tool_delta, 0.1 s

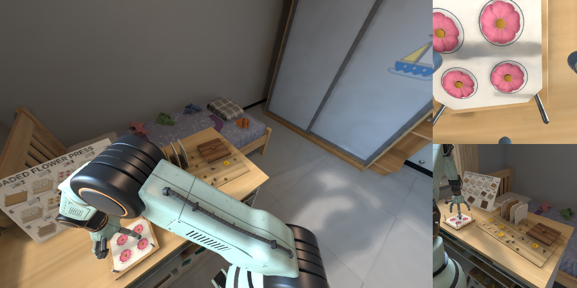R -394 692 176, 1 100 0, -100 1 5, 141, tips 0 -78 147, 68 39 147, -68 40 147. Base. Camera 751, 0 70 72, 100 0 0

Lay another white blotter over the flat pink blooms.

R493499478500500500480t500511499i491495499m509495499 B500500500
